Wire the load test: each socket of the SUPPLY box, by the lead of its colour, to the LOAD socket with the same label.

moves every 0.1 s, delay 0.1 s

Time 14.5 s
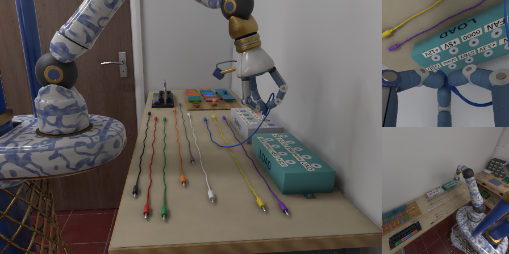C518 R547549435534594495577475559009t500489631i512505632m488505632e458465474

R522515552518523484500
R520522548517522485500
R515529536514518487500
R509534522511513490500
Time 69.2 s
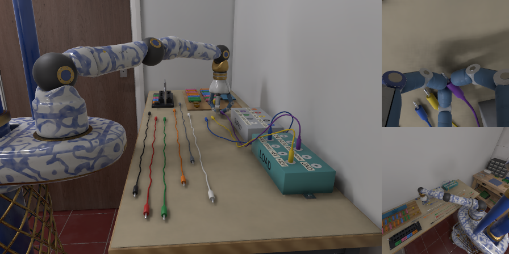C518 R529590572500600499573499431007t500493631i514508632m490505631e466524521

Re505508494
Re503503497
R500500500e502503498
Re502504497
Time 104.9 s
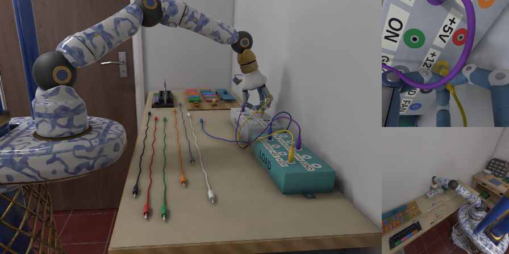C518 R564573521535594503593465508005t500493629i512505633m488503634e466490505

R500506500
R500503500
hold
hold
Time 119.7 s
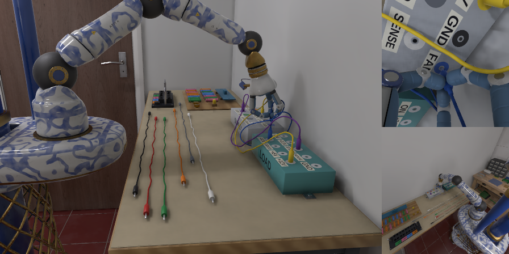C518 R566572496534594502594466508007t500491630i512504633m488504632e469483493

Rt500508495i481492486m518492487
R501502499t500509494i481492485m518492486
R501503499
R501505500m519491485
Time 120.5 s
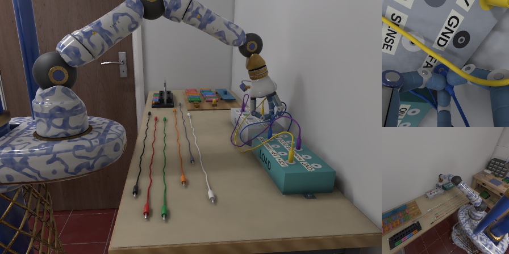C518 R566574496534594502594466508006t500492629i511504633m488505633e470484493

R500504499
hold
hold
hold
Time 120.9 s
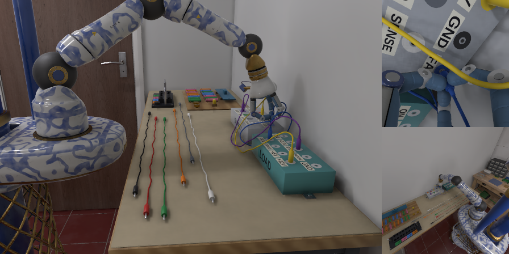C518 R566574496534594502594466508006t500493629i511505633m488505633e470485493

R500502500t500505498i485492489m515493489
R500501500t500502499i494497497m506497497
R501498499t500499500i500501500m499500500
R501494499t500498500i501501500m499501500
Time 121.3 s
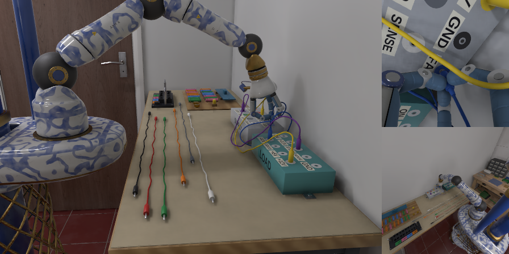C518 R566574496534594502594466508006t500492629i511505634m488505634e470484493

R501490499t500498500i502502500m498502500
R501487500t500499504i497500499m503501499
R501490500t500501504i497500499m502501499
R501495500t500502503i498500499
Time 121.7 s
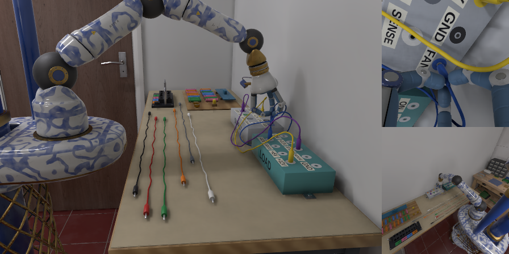C518 R567570496534594502594466508008t500490631i511506634m488506633e469483492

Rt500504500
R500499500t500501499i497499498m503499498
Rt500504497i492496495m508496495
Rt500505500i496498500m504498500
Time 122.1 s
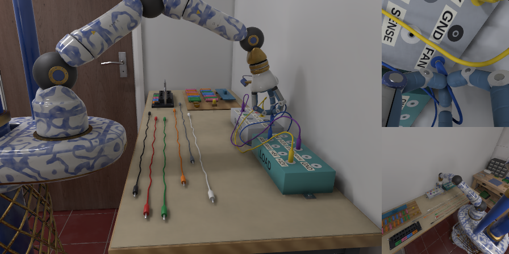C518 R567569496534594502594466508003t500493632i509505632m490506632e469483492

Rt500504501i497498501m503498502
R500500500t500501500i499500500m500500501
R500504500t500505496i493496495m506496496
R500508500t500509493i488493491m511493492e502505504
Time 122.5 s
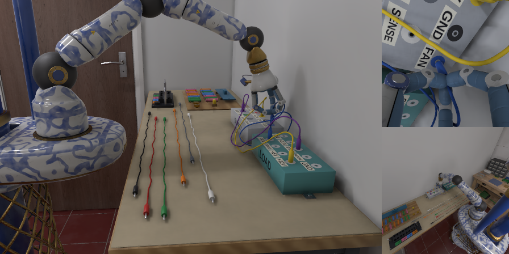C518 R567569496534594502594466508000t500495634i508505633m491505633e469483492

R500510500t500510493i486492490m513492491
R500511500
R500513500i487492491
R500515500m511493492
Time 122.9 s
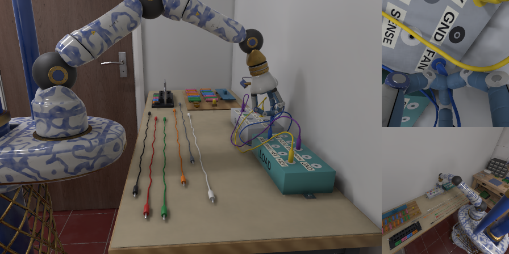C518 R567571496534594502594466508000t500497632i507505632m493505631e469484493

R501516500
R501516500
R502516500
R502515500
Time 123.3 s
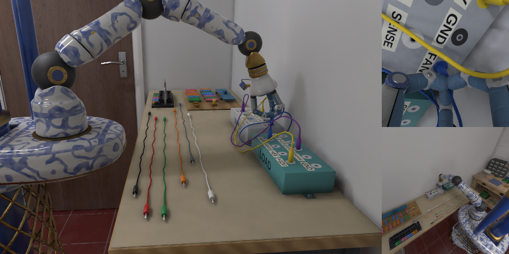C518 R566572496535594502593465508000t500497631i507506631m493505630e470484493

R502511500t500503498i492494496m507495496
R502507500t500494501i500498500m500499500
R502503500t500488502i506502502m495502502
R501498500t500488502i507503502m494503503
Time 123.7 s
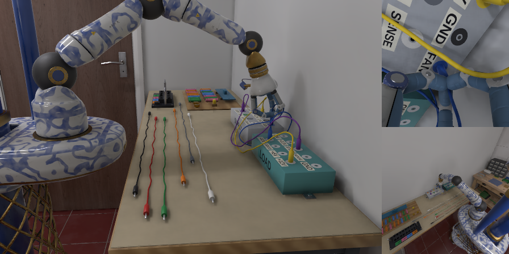C518 R567572496534594502594466508000t500494630i507505630m492504630e470484493

R501496500t500490502i507503502m494504503
R501495500i503501501
Rt500499500m499501500
Rt500501500i499500500
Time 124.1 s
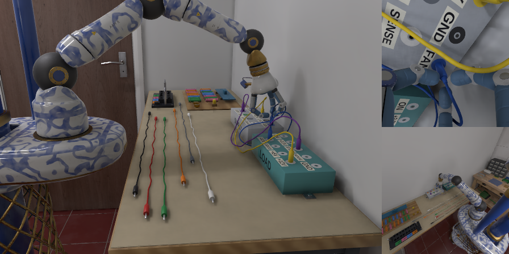C518 R567571496534594502594466508017t500483633i514508633m486508633e470484493

Rt500502500m501499500
hold
R498498500t500497500i503501500m497501500
R492490499498497502500t500493500i506503500m494503500
R484480497496493504500t500494500
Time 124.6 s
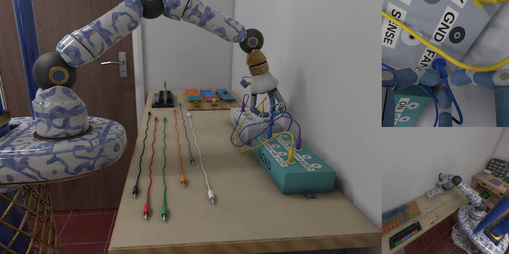C518 R566570496533594502594467508018t500483633i515508632m485508633e469484493

R473471490493487506500
R465467480491482508500
R463472468489479511500
R465480459488478512500
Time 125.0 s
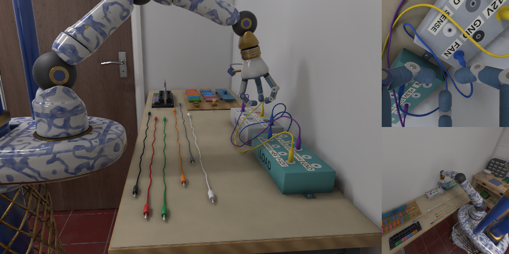C518 R554558489525597498592477532028t500478633i519511633m481511633e462474490

R468487453488477512500
R469491450488477512500
R471497448487478511500e492490489
R471502448487478511500e493492491
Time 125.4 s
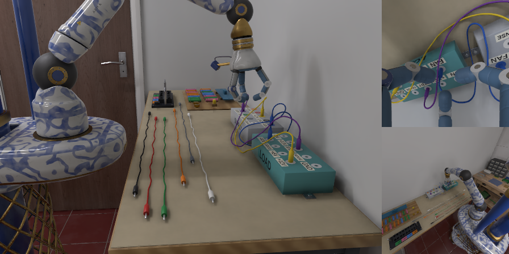C518 R540553469512598487578499563028t500478633i519511633m481511633e456466483

R471507448488478511500e494493490
R471510448488479511500
R472515450488479511500
R472519451488479510500
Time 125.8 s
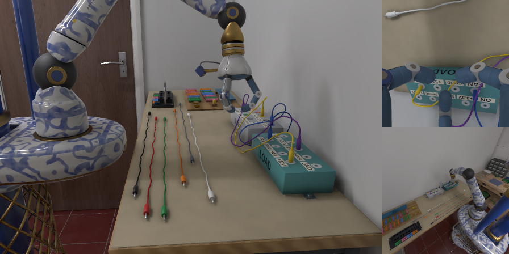C518 R528556446505596472552522582028t500478633i519511633m481511633e453463478

R472523452489480510500
R473525453489481510500
R475529455489480510500
R476533459489480509500
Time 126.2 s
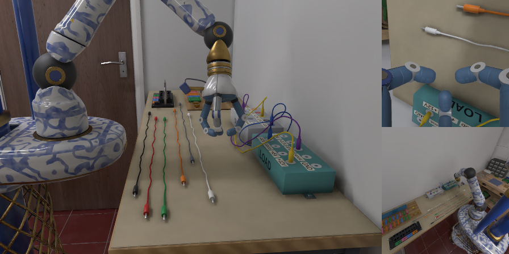C518 R517566425502591458522541589028t500478633i519511633m481511633e453462475

R481535469491483508500
R487534479493487506500
R494528489495491504500
R498521497496494502500
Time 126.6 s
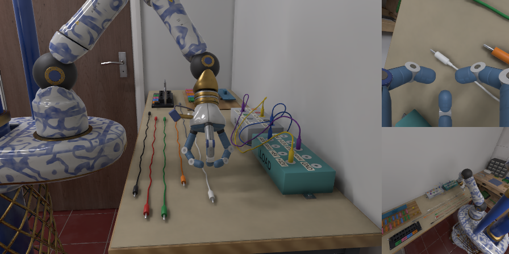C518 R510581413503585448497552585028t500478633i519511633m481511633e460467475

R499512500
hold
hold
hold
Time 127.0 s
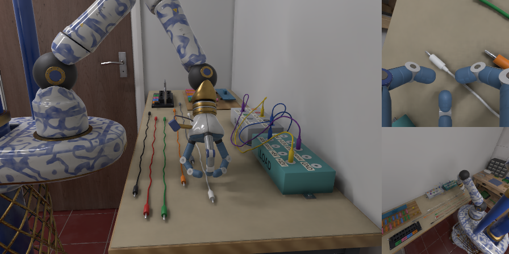C518 R510585413504584446493555584028t500478633i519511633m481511633e464471478

R501501497
R501503493
R501506489
R501507486
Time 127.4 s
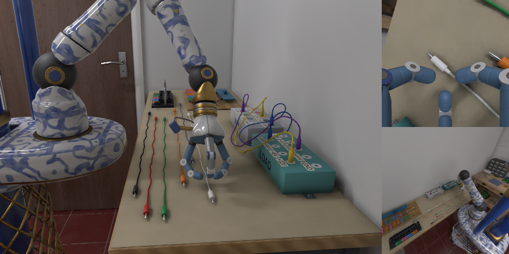C518 R510586411505584446493554584028t500478633i519511633m481511633e465472477

R502508485
R502508486
R501508490
R500507495
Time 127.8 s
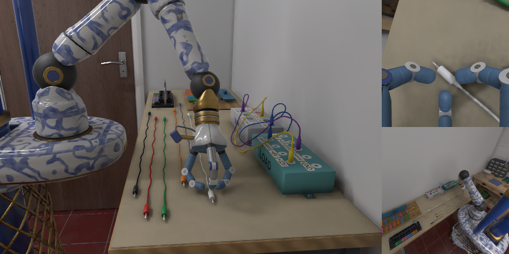C518 R511589405504584446493554584028t500478633i519511633m481511633e468475474

R501508498
R500509500
R500506500
Rt500506500i496500501m504500501
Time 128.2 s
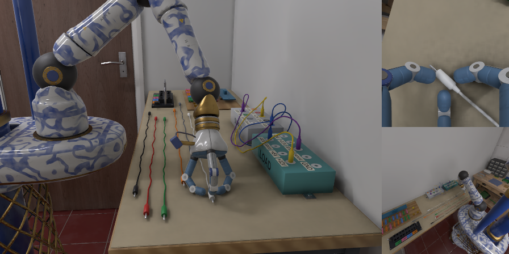C518 R511592404505584446493554584026t500478633i519509631m481508632e471477473

Ri496500501
Rt500505500m505500501
Rt500504500i495500501m505500501
Rt500504500m505500500
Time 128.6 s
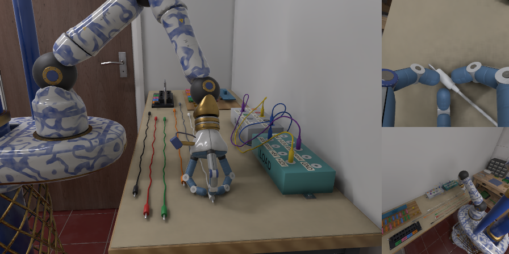C518 R511592404505584446493554584018t500484633i517507632m484507632e471477473

Rt500504500i495500500m505500500
Rt500498500i495500500m505499500
Ri495499500m505499500
Rt500499500i499501500m501501500
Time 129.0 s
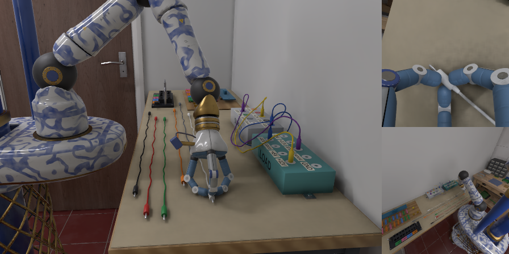C518 R511592404505584446493554584012t500485632i513505633m488505633e471477473

Rt500503499i496501498m503500498
Rt500505498i494500496m506499496
Rt500504498i495500497m505500497
Rt500503499m505499497
Ri494499497m506499497
Rm507499496
Rt500502500i493499496m508498495
hold
R500501499
R500498499e500500503
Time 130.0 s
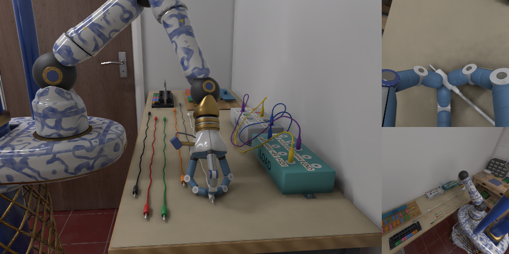C518 R511592404505584446493554584009t500487630i513505632m488504632e471477473

R500493499i492498495e497497503
R500489500
R499483500501502499500i492498495m508498495
R500476499503505497500
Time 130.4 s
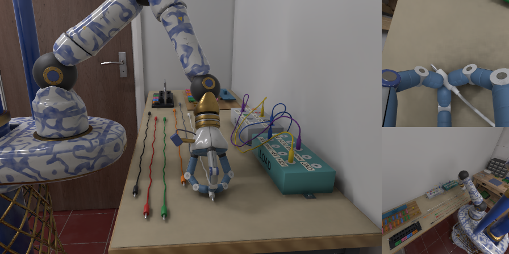C518 R511590404505584446493554584009t500488630i512505632m489505632e469476473

R504464500507510494500
R511452503512515490500
R520447506515519488500
R530451510517522486500t500500501m509498494
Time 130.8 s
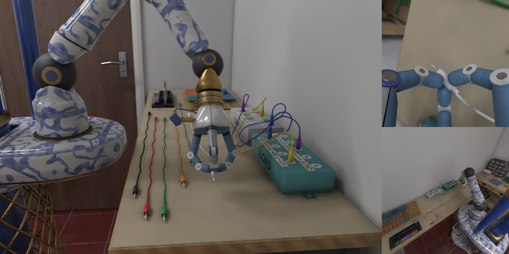C518 R513575405505589454510545589009t500488630i512505632m489505632e459465466

R538459513517523485500i492499495
R541465514518523484500
R543471515518523484500
R544478516518523484500m508498495e510507493
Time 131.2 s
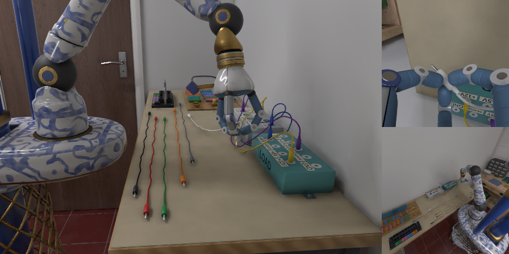C518 R528557411513596475546517587009t500488631i512505632m489505632e454461458

R545485516518523485500e513509495
R545492516518522484500e514510493
R545499516517523484500
R545506517517523484500
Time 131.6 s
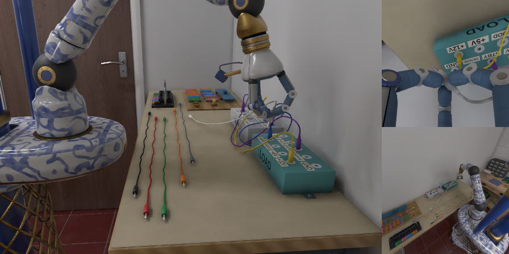C518 R547549418529595493573483566009t500488631i512506632m489505632e459465456

R544514517518523483500i491499495
R542522516518523483500
R534528513516521485500m508499494
R524534510513516488500
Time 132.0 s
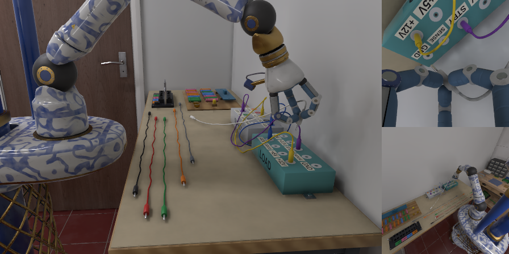C518 R567554426549587504582452530009t500488631i512506632m489505632e466471453

R512534505509512491500
R504528501505507495500t500503498i492497495m508496495
R500519501502503498500
hold
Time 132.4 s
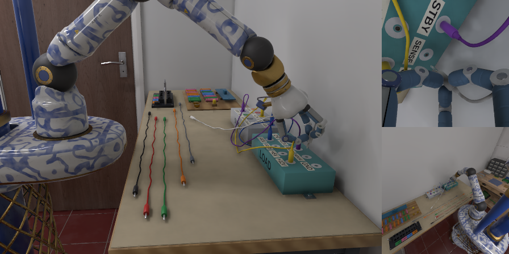C518 R574567429560580505579440508009t500489631i512506632m489506632e470476449

R500502500500501499500
Rm508497495
hold
hold
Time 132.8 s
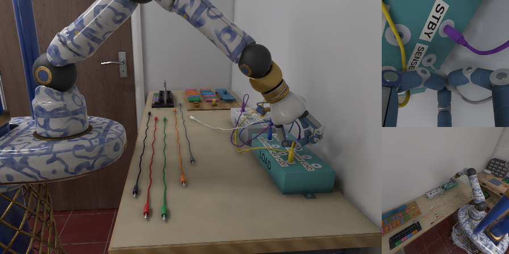C518 R574569429561579505579439506007t500491629i512505632m489505632e470476448

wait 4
R501504500
R502507501
R502506500
R501504500
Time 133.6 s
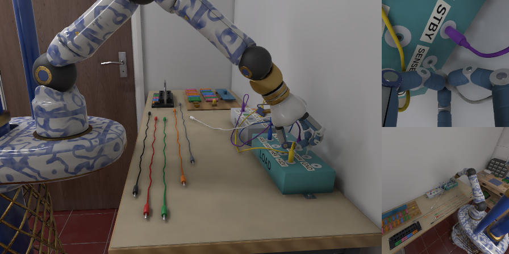C518 R574571429561579505579439506007t500491629i512505632m489505632e471477447

R500503500
R499503500501500501500
R498502500500500506500
R498500500499499511500
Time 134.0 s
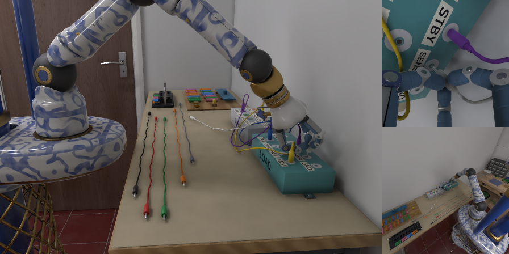C518 R574572429561579505579439506007t500491629i512505632m489505632e471478447

R498499501499500513500
R497499499499500513500
R497499499499500514500
R498499499499500513500
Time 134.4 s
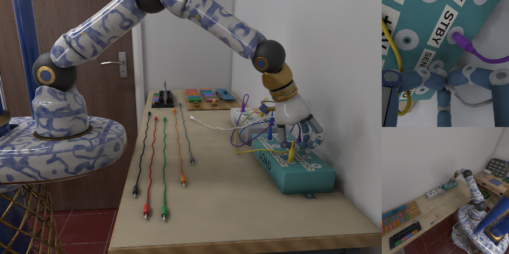C518 R573572429546589504588454508007t500491629i512505632m489504632e476482454

R499499500499500508500
hold
hold
hold
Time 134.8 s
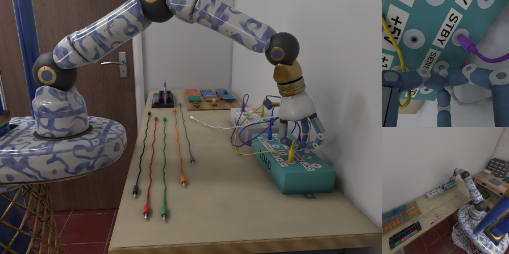C518 R572572429535594503593465508007t500491629i512505632m489504632e479487456

R500500500t500502500i490497494m510496494
R501501500t500506497i485494490m515494489
R501502499t500508495i482492487m517492486
R500504499m518492486
